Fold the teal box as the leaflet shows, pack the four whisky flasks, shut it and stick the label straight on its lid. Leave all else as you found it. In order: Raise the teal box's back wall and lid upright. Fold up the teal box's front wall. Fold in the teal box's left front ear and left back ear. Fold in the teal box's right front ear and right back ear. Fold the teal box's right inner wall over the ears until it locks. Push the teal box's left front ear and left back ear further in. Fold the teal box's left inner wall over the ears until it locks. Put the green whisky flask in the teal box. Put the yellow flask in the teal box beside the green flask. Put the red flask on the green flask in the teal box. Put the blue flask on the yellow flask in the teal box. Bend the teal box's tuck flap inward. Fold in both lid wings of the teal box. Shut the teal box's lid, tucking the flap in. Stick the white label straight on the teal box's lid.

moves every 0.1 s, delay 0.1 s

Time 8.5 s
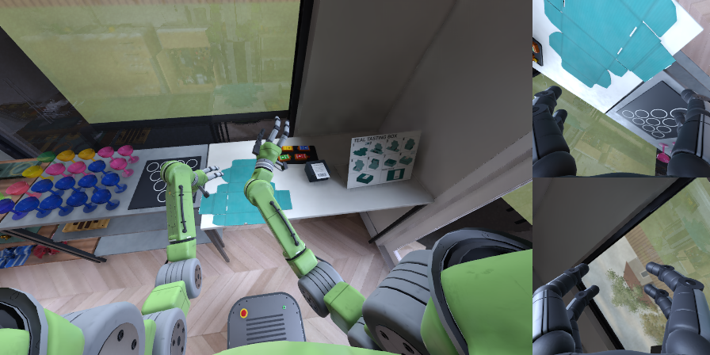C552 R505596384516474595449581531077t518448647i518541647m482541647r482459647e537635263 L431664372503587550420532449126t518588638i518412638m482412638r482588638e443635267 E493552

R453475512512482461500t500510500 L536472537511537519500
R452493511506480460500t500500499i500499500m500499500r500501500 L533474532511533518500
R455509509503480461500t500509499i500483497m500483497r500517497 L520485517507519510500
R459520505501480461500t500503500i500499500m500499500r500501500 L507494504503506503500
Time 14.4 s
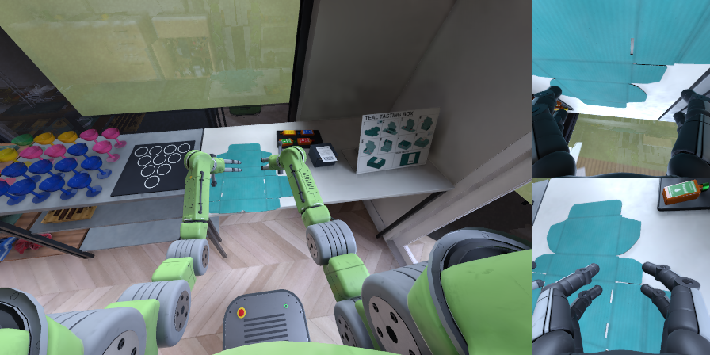C552 R507665398472577557596519520059t518462646i518538647m482538647r482462646e540612285 L446666395509579560401510501126t518588638i518412638m482412638r482588638e446632281 E493552

R501528511 L500528511
R501522504 L500523504
R501517498 L500517498
R501510492501500500500 L501509492
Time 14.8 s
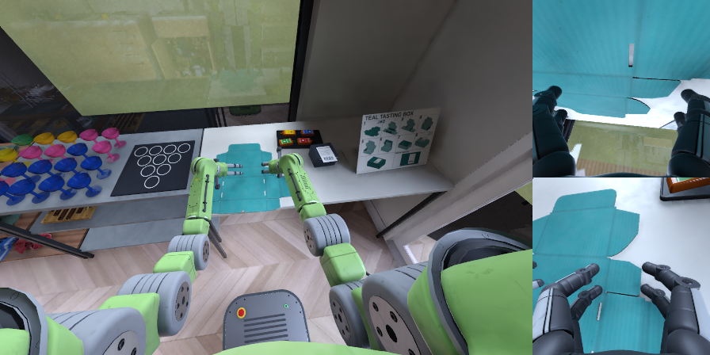C552 R507677402472577558596519520059t518462646i518538647m482538647r482462646e539615290 L446678399508579561400509502126t518588638i518412638m482412638r482588638e446631283 E493552

R502503487 L502503487
R505503479499500500500 L505501479
R509503473498499500500m500502500 L509501473499500499500
R511503470498499500500 L512501470498499499500
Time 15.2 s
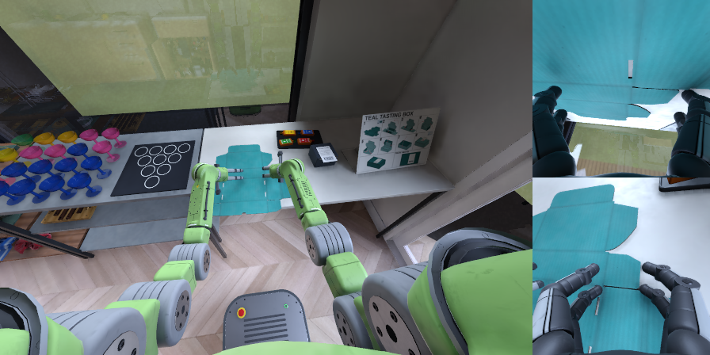C552 R509678396473577558596519521059t518462646i518538647m482536646r482462646e540617286 L447680393508578562400509502126t518589637i518412638m482412638r482588638e447634278 E493552

R513502470498499500500m500503501 L513501469498499499500t501499501
R515502472497499500500m500504501 L515501471498499499500t501498501
R517502474 L517501473498499499500
R519503476497499500500m500504501 L520501475497499499500
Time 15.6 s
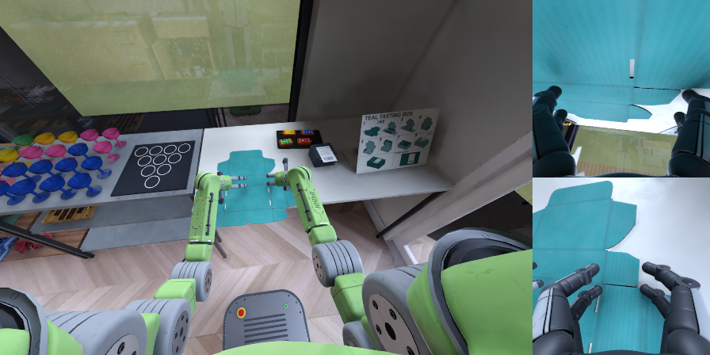C552 R514678384472578556596519522059t518462646i518538647m482537646r482462646e543619275 L453680381508580560400509500126t518589637i518412638m482412638r482588638e449639268 E493552

R519503478 L520501477
R513503486m500505500 L513501486t501498502
hold
R501503498 L501501499
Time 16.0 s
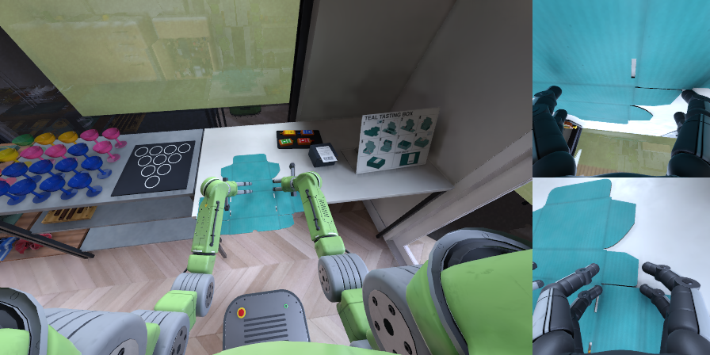C552 R521678378472579554596519523059t518462646i518538647m482536646r482462646e546619268 L459680373507581558400509499126t518589638i518412638m482412638r482588638e451641261 E493552

Rm500506501 Lt502497501
R500501499 L500500500
R499495504499499501500m500507501 L499493501500498499500
R497489509499498501500m500507501 L499486501502497500500
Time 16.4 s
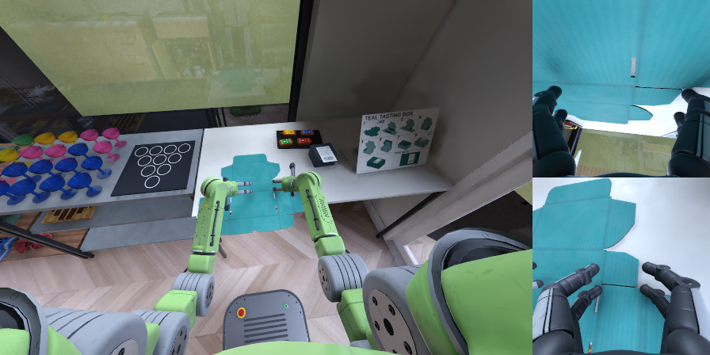C552 R521678378472579554596519523059t518462646i518538647m482537646r482462646e546619267 L459679373507581558400509499126t519588638i518412638m482412638r482588638e451641261 E493552

R497487512498501503500m500502500 L508486490505497501500t499500500
R499489512495505506500m500497500 L519492475507497503500t499501500
R501492512493508509500m500496500 L526496465509496504500t499502499
R502495512493510510500 L530497461510496504500
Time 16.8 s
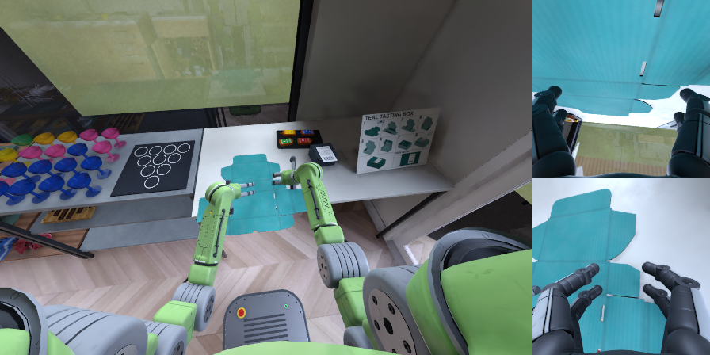C552 R520674383468580550595526517059t518462646i518538647m482541647r482462646e545617273 L464675366501577564400506494126t519587638i518412638m482412638r482588638e452643254 E493552

R502496512492511511500 L531499460510497504500
R502497513491511511500 L531500460510497505500
R502497513492511511500 L529503459509498504500
R502497512492511511500 L526505459508499502500
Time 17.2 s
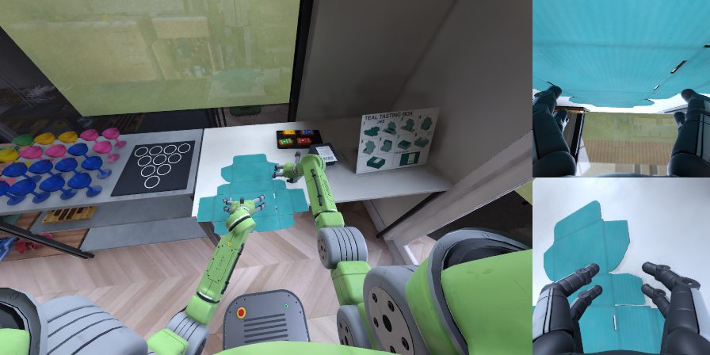C552 R520672389463581546590543498059t518462646i518538647m482539647r482462646e546613282 L477674350493566575401501489126t519588638i518412638m482412638r482588638e450645236 E493552

R502496512492511511500 L523507460508499501500
R502496512492511510500 L520510465507500501500
R502497512492511510500e503496518 L511512478
R502497512492511511500e504501517 L504512491e496504498
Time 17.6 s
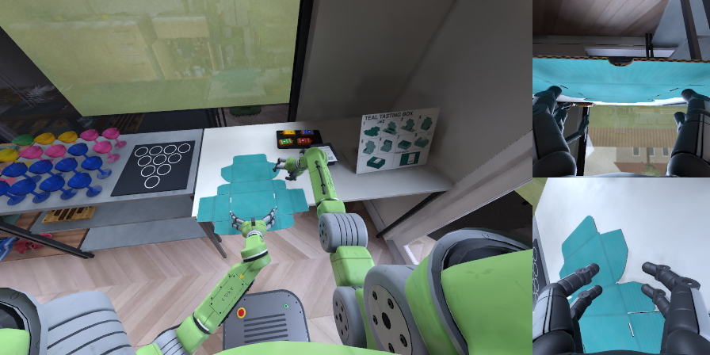C552 R521671395457580543580555477059t518462646i518538647m482539647r482462646e547610291 L487677334490558581401500489126t519588638i518412638m482412638r482588638e441645227 E493552

R502497512491511511500e504499517 L501512498e499500499
R502497514492511511500e504498518 L500512500e500498499
R500506517495509510500e504502520 L499513499e500500499
R496512519499506509500 L500511499
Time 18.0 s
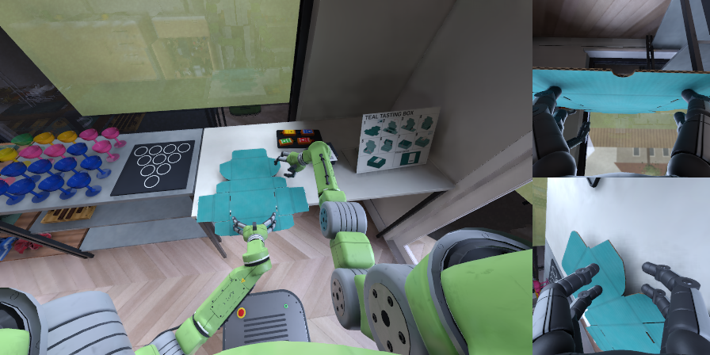C552 R522670401451577540564564457059t518462646i518538647m482539647r482462646e549608298 L487682333491558581401500489126t519588637i518412638m482412638r482588638e440644226 E493552

R489509516504503510500 L500507499
R484503511508501511500
R482500508508500510500 Lt500499501
R481499508507500508500
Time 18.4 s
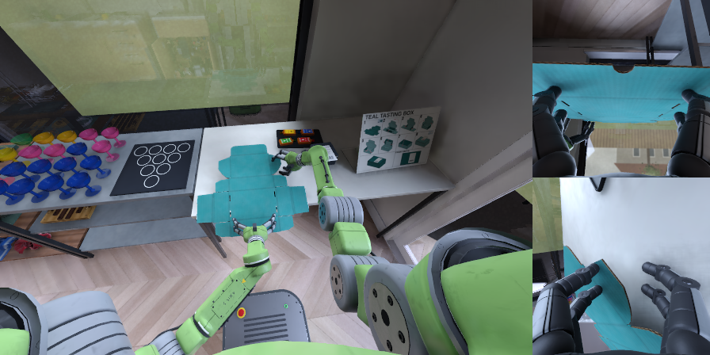C552 R516673408441566547552575459059t518462646i518538647m482539647r482462646e550611304 L487684333491558581401500489126t519589637i518412638m482412638r482588638e440645226 E493552

R479499509506500506500
R479499509504500504500 L500499500
R487498505 L500495500
L500491500
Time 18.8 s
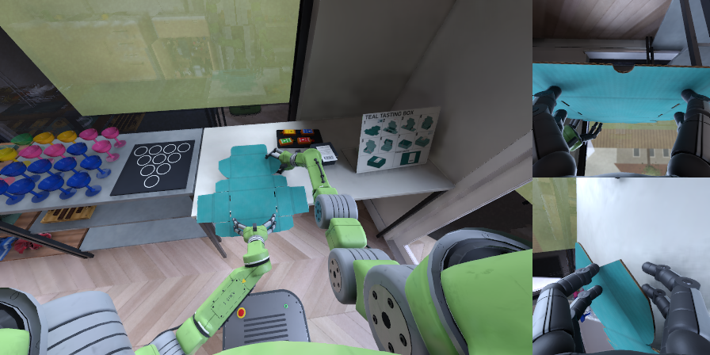C552 R508672412436558551546582465059t518462646i518538647m482539647r482462646e548612306 L487684333491558581401500489126t518588638i518412638m482412638r482588638e440645226 E493552

L499487500501500500500
R501499499 L499485501
L500482504
Rm500499499 L499480510
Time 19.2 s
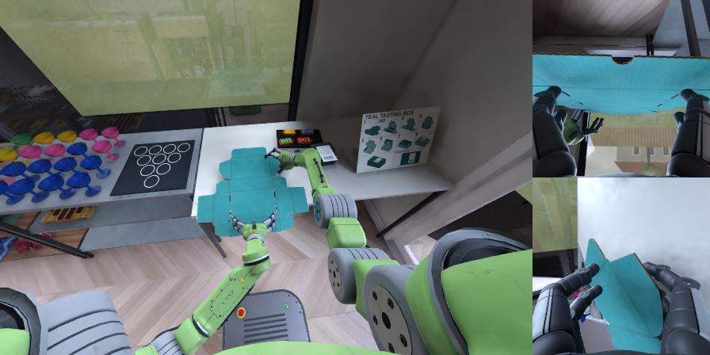C552 R507672412436558551545582465059t518462646i518538647m482539647r482462646e547612307 L487678333491558581401500489126t518588638i518412638m482412638r482588638e440644226 E493552

L497483525
L495488539
L495498544
L495508541
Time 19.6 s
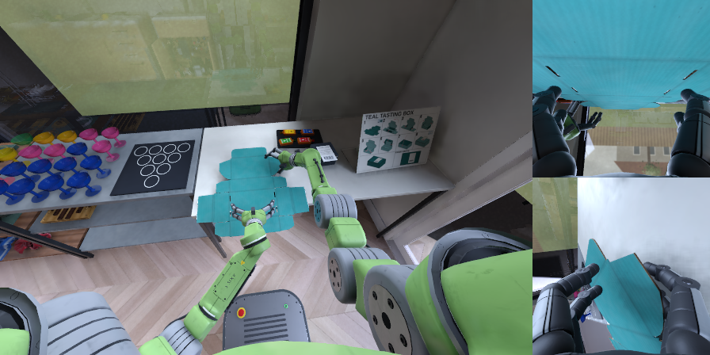C552 R508672412436558551545582465059t518462646i518538647m482538646r482462646e548612307 L486672347491558581401500489126t518588638i518412638m482412638r482588638e446645231 E493552

L497514526
L498516510
L499516501
Rm500500501 L500516498
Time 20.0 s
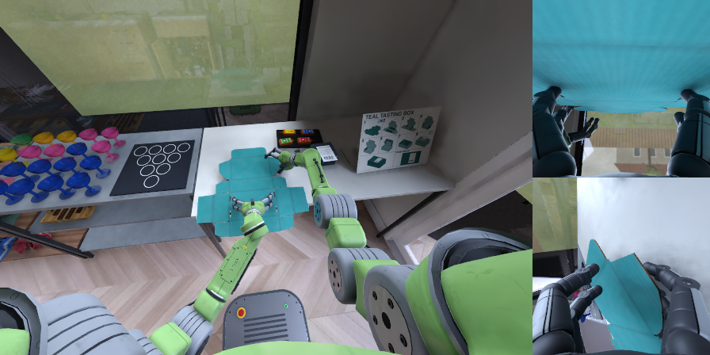C552 R508673412436558551545582465059t518462646i518538647m482538646r482462646e547612306 L484678356491557581401500489126t518588638i518412638m482412638r482588638e451645238 E493552

L499514497
L499512497
Rm500497500
Lt503498501i500499500
R499497500501499499500
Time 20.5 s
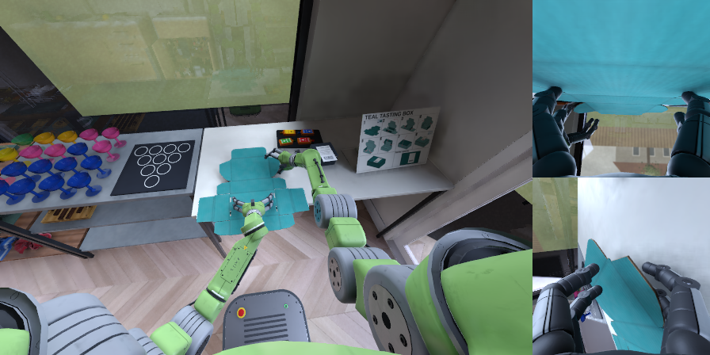C552 R508673412436557551545582465059t518462646i518538647m482540647r482462646e548612307 L485679357491557582401501488126t516589637i518413638m482412638r482588638e451645239 E493552

R497488499506492495500m500496500 Lt504498501
R495478496511484490500
R495474490513481487500 Lt505497501
R496476484513480485500m500496500
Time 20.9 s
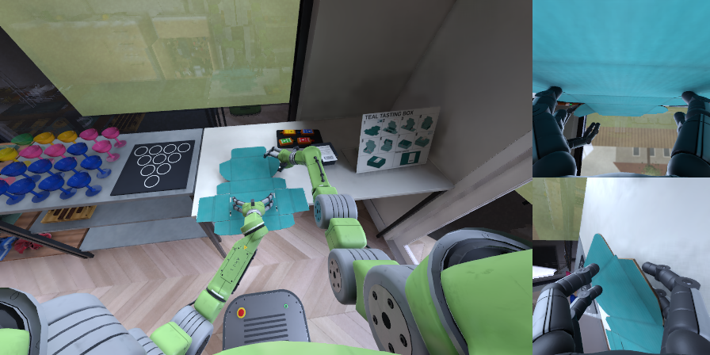C552 R506668411434558548555581479059t518462646i518538647m482539647r482462646e548612307 L485679357491557582401501489126t517589637i518413638m482412638r482588638e451645239 E493552

R497477481513481485500 Li500498499
R498477480513481485500 L499512497t505496502
R498478479513481485500m500495499 Lt502497502i500505503m500505503r500495503
R499480478512480485500 Lt501492504i500513506m500513506r500487506
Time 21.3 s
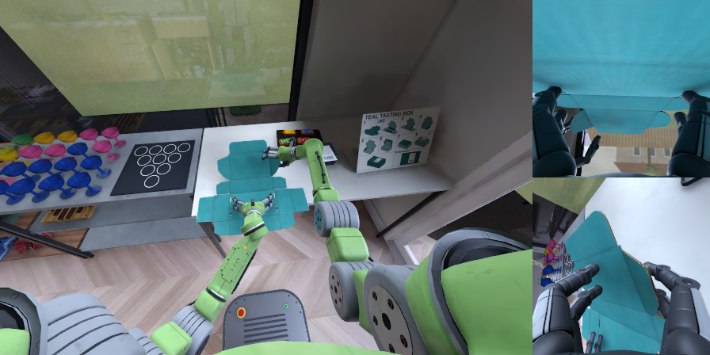C552 R505658404435563542573567513059t518462646i518538647m482539647r482462646e547612300 L485679357491557582401501489126t517589636i518412638m482412638r482588638e451645239 E493552

R501483475512480486500 Lt501487506i500521508m500521508r500479508
R503485472513479488500m500495499 Lt501487506i500519508m500516506r500484506
R503487470513479488500 Li500515506m500506502r500494502
R504488470512479488500 Lt502492505i500510505m500495499r500505499
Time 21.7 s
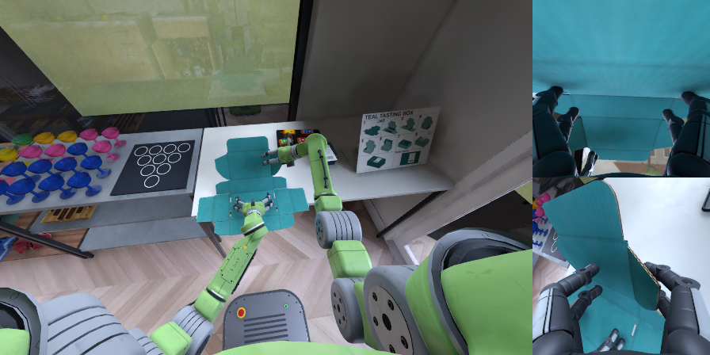C552 R506650393437569536576544548059t518462646i518538647m482538646r482462646e547614293 L485679357492557582401502489126t516588637i518414639m482430645r482570645e451645239 E493552

R505491471512478488500 Lt503495504i500507504m500491497r500509497
R506494471512478489500 Lt503497502i500505502m500490496r500510496
R507497470512478489500 Lt503498501i500503502m500491496r500509496
R508499470511478489500m500496500e502508483 Lt503499501i500502502m500493497r500507497e499500499
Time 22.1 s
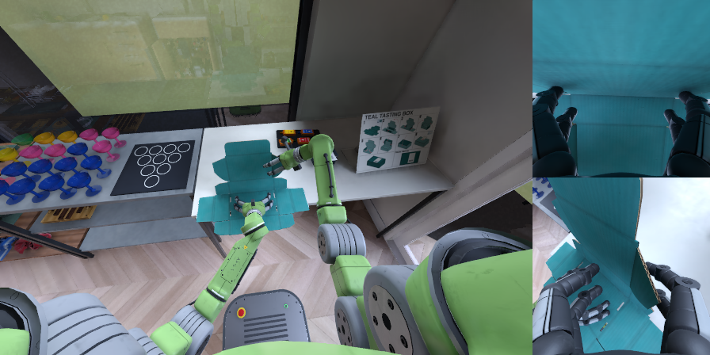C552 R508646379439573530561518577059t518462646i518538647m482538646r482462646e547615285 L485679357491557582401501488126t516586639i518414639m482424643r482576643e451645240 E493552

R509501469511478489500 Li500501501m500495497r500505497
R509504468511478488500 Lt503500500m500496498r500504498
R509506467510478487500
R509507467510479487500 Lm500498499r500502499
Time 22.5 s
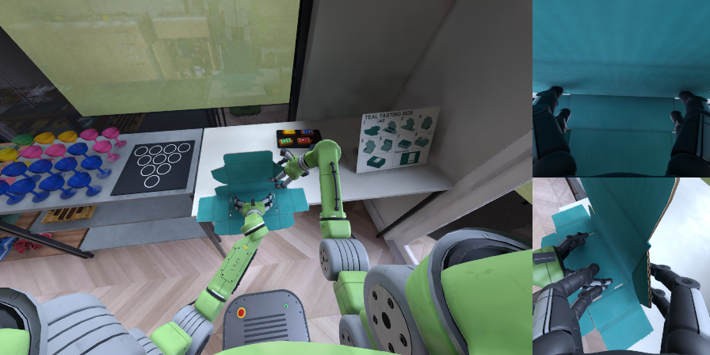C552 R512647365443579525533494594060t518462646i518538647m482537647r482462646e547619276 L485679357491557582401501489126t516586639i518414639m482416640r482584640e451645240 E493552

R509510469510478487500 Li500500501
R509513471509477487500m500498500 Li500499500m500499499r500501499
R510516473508477487500 Li500501500m500500501r500500501
R510518474508477487500m500499500 Lt503499501i500502501m500501501r500499501
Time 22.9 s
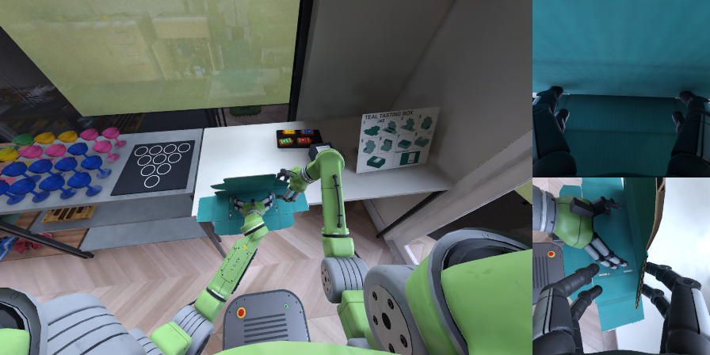C552 R517651351452585521497475597061t518462646i518539647m482536647r482462646e547622266 L485679358492557582401501489126t516587638i518414639m482414639r482586639e451645240 E493552

R510520477508477489500i500498500m500502500 Lt503498502i500504502m500503502r500497502
R509520480508478491500m500503500 Li500503502m500502501r500498501
R505513488505486495500i500497499 Lt503499501i500502501
R501505497501495498500 Li500501501m500499499r500501499
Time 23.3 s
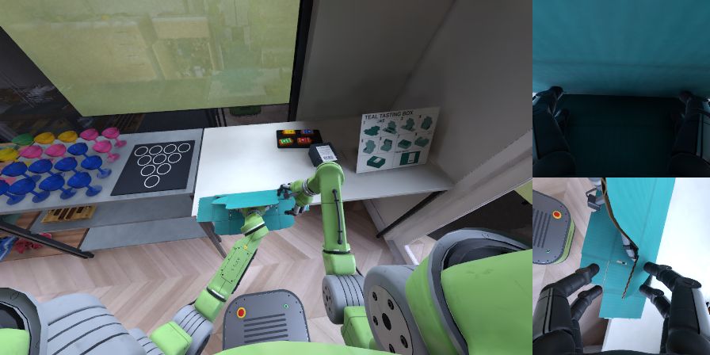C552 R522659341460590518460466585062t518462646i518540647m482536647r482462646e547626257 L485679358491557582401501489126t516586639i518414639m482416640r482584640e451645240 E493552

Ri500496499 Lt503500500i500501500r500502499
Ri500495500 Lm500498499
R499499504i500495500 Li500500501
R498488519498499500500i500494500 Li500500501m500498499r500501499
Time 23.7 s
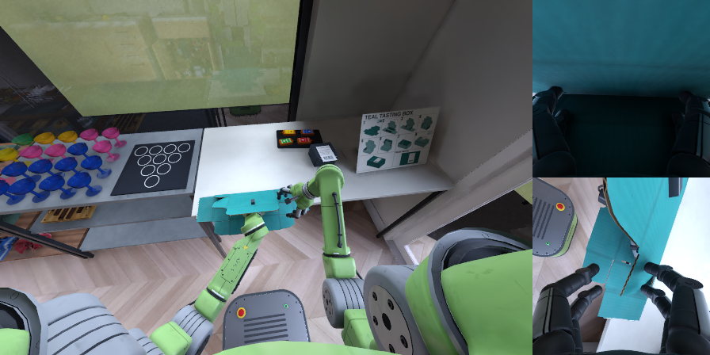C552 R522660340461591517456465583062t518462646i518540646m482538647r482462646e547627256 L485679358491557582401501488126t516587638i518414638m482416640r482585639e451645240 E493552

R497476537496498501500
R499475548496496501500e500479558
R503481550497493501500e501479559 Lt503501500
R508488550498490501500i500500501e504479557
